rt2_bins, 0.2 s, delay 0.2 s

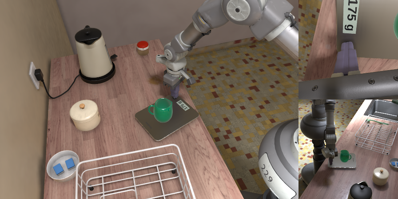R 315 -451 42, -1 0 -100, 85 53 -1, 0. Camera 591 232 774, -16 -68 -72, -96 28 -5

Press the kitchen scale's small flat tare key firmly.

0 128 128 126 128 128 128 255
